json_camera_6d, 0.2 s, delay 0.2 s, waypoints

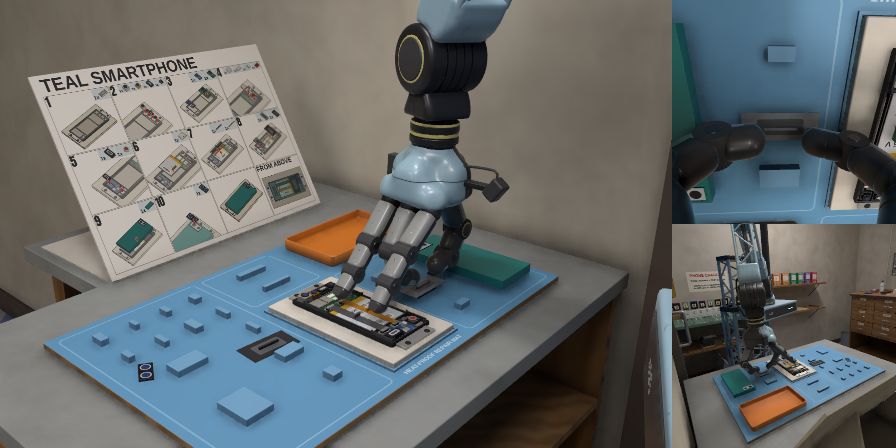R 112 68 956, -4 94 33, -69 22 -69, 26, tips 0 -26 158, 30 124 157, 0 23 160, -30 120 161. Camera 1308, 0 -93 -37
{"arm": {"position": [0.112, 0.068, 0.956], "rotation": [0.725, 0.251, -0.642, -0.688, 0.216, -0.693], "gripper": 0.026, "thumb": [0.000, -0.026, 0.158], "index": [0.030, 0.124, 0.157], "middle": [0.000, 0.023, 0.160], "ring": [-0.030, 0.120, 0.161]}}

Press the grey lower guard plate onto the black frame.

{"arm": {"position": [0.113, 0.069, 0.959], "rotation": [0.748, 0.242, -0.618, -0.663, 0.224, -0.715], "gripper": 0.026, "thumb": [0.000, -0.026, 0.158], "index": [0.030, 0.124, 0.157], "middle": [0.000, 0.024, 0.160], "ring": [-0.030, 0.123, 0.158]}}
